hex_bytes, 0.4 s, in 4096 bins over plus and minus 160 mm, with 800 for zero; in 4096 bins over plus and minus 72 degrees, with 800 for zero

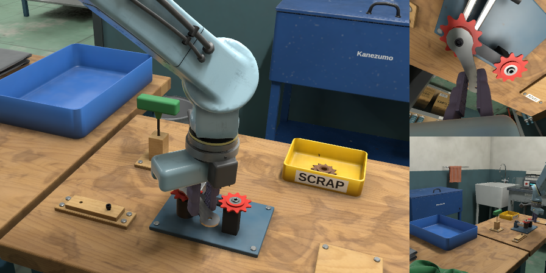R 18 397 528, -3 100 6, 90 0 44, 15. Camera 1272, 2 48 88, 100 -4 0

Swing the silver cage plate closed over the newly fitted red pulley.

8067FD7EA7FD7E07FFFFF
